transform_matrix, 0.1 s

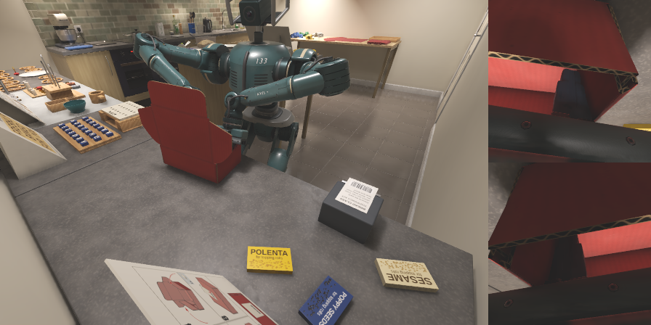R 470 -104 37, 44 -4 -90, -2 100 -6, 0. L 462 94 38, 44 4 -90, 0 100 4, 0. Base. Camera 979 461 480, -71 -40 -58, -49 87 -1
right matrix: -0.898 -0.021 0.439 0.470 -0.045 0.998 -0.043 -0.104 -0.437 -0.058 -0.898 0.037; gripper: 0.000
left matrix: -0.897 0.002 0.442 0.462 0.020 0.999 0.036 0.094 -0.441 0.041 -0.896 0.038; gripper: 0.000
base: 0.000 0.000 0.000

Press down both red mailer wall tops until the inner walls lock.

right matrix: -0.896 -0.017 0.443 0.472 -0.042 0.998 -0.046 -0.111 -0.442 -0.059 -0.895 0.038
left matrix: -0.901 -0.007 0.434 0.463 0.016 0.999 0.048 0.102 -0.434 0.050 -0.900 0.037
